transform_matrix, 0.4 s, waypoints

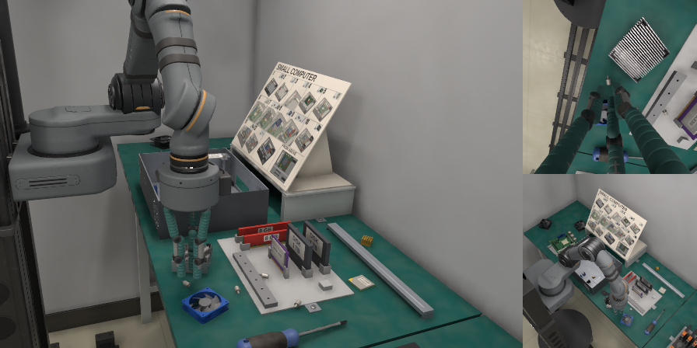R 259 -328 43, 0 0 -100, 46 89 1, 18. Base. Camera 104 -1002 491, 37 86 -35, 93 -37 5
matrix: -0.888 0.460 0.004 0.259 0.460 0.888 0.004 -0.328 -0.001 0.006 -1.000 0.043; gripper: 0.018
base: 0.000 0.000 0.000

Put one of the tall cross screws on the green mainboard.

matrix: -0.836 0.548 0.004 0.256 0.548 0.836 -0.006 -0.328 -0.007 -0.002 -1.000 0.011
